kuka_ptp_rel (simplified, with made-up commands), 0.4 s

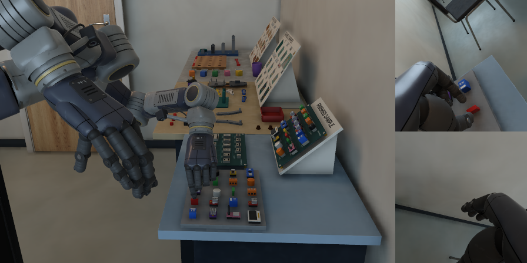R joints -46 100 52 127 -88 -97 -62, 370 -291 1098, 0 0 -100, 94 -34 0, 96, tips 15 -12 123, 21 106 124, 4 106 125, -13 107 122, -28 104 102. L joints 47 48 -73 96 78 -80 -50, 431 83 851, 0 -4 -100, -5 100 -4, 7, tips 15 -31 124, 15 -62 126, 6 -44 75, -10 -40 66, -22 -39 59. Torso joints 541. Base. Camera 546 -759 1355, -11 92 -38, 99 11 -3

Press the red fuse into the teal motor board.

L: PTP_REL {A1 0.52, A2 -2.33, A3 -1.57, A4 -1.40, A5 -1.84, A6 1.55, A7 -2.14}
L: GRIP(0.9)
L: SET_thumb({thumb_x 0.6, thumb_y -4.2, thumb_z -0.2})
L: SET_index({index_x 1.2, index_y 4.9, index_z 0.2})
